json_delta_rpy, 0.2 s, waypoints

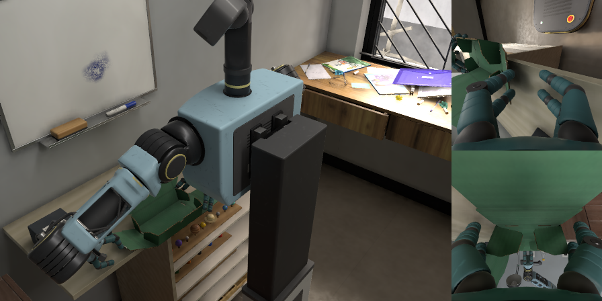R 342 -100 877, 1 73 -68, -100 1 0, 112, tips 19 -76 125, 19 77 124, -19 77 125, -19 -77 125. L 340 250 896, 0 -64 -76, 0 76 -64, 37, tips 19 27 132, 19 -26 131, -19 -28 131, -19 27 131. Base. Camera -526 713 1865, 55 -63 -55, -76 -65 0

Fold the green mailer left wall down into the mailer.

{"right": {"position": {"x": 0.4, "y": -0.1, "z": 0.3}, "rotation": {"roll": 0.1, "pitch": -0.2, "yaw": -0.1}, "thumb": {"thumb_x": 0.0, "thumb_y": -0.2, "thumb_z": -0.1}, "index": {"index_x": 0.0, "index_y": -0.3, "index_z": 0.2}, "middle": {"middle_x": 0.0, "middle_y": -1.7, "middle_z": 0.8}, "ring": {"ring_x": 0.0, "ring_y": 1.8, "ring_z": 0.6}}, "left": {"position": {"x": 1.9, "y": -17.9, "z": -3.6}, "rotation": {"roll": 0.3, "pitch": 0.1, "yaw": 0.2}, "grip": 0.26, "thumb": {"thumb_x": 0.0, "thumb_y": -6.0, "thumb_z": 0.0}, "index": {"index_x": 0.0, "index_y": 5.0, "index_z": 0.0}, "middle": {"middle_x": 0.0, "middle_y": 5.0, "middle_z": 0.0}, "ring": {"ring_x": 0.0, "ring_y": -5.0, "ring_z": 0.0}}, "base": {"forward": -0.2, "left": 0.0, "turn_left": 0.0}}
